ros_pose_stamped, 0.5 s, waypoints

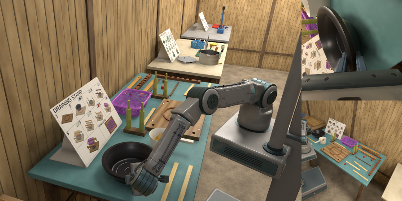R 323 551 58, 61 -50 -62, -47 40 -79, 19. Base. Camera -190 1154 771, 54 -72 -43, -79 -61 4
pose: {position: {x: 0.3229, y: 0.5514, z: 0.0579}, orientation: {x: -0.381, y: 0.814, z: -0.397, w: 0.187}}
gripper: {position: 0.0186}
base: {forward: 0.0000, left: 0.0000, turn_left: 0.000}

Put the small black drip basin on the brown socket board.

pose: {position: {x: 0.3274, y: 0.5290, z: 0.1282}, orientation: {x: -0.378, y: 0.813, z: -0.401, w: 0.186}}
gripper: {position: 0.0150}
